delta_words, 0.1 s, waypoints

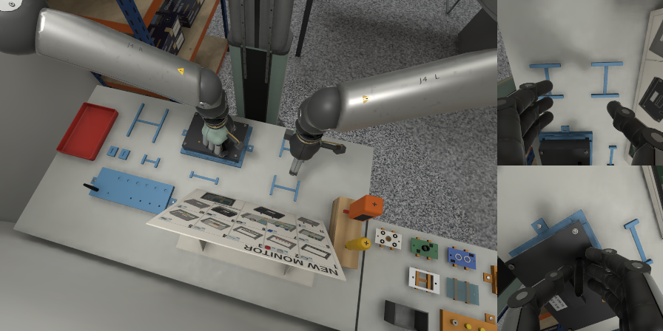R -94 704 335, 1 100 1, -64 1 -77, 16, tips 0 -18 145, 23 16 146, 0 16 146, -23 16 146. L 130 660 266, 1 100 1, -36 1 -93, 69, tips 0 44 145, 23 -43 147, 0 -43 147, -23 -43 147. Base. Camera 789, -2 94 35, 100 2 0

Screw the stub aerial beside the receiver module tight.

R right 0 cw 1 close 9t500505500i500495500m500495500r500495500 L right 0 tipaway 0 open 1t500500500 B500500500
